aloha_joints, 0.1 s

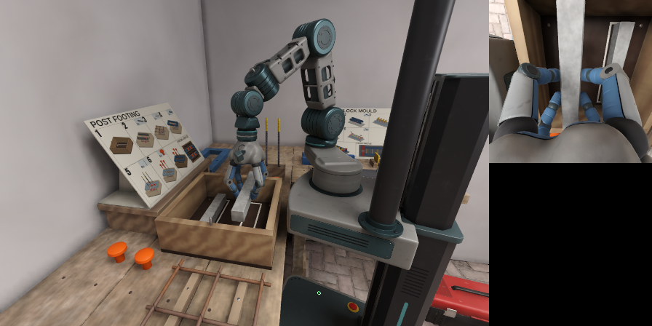R joints 60 -118 9 123 -6 44 91, 294 151 136, -3 10 -99, 87 -48 -8, 46, tips 0 -33 156, 33 0 157, 0 33 157, -33 0 157. Torso joints 595. Base. Camera 3 673 470, 46 -81 -37, -87 -48 -3
[1.054, -2.062, 0.152, 2.150, -0.113, 0.766, 1.592, 0.29, 0.000, -0.033, 0.156, 0.033, 0.000, 0.157, 0.000, 0.033, 0.157, -0.033, 0.000, 0.157, 0.595, 0.000, 0.000, 0.000]

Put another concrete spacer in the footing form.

[1.044, -2.062, 0.238, 2.191, -0.094, 0.644, 1.582, 0.20, 0.000, -0.011, 0.146, -0.002, 0.000, 0.138, -0.003, -0.003, 0.137, 0.000, 0.000, 0.140, 0.595, 0.000, 0.000, 0.000]
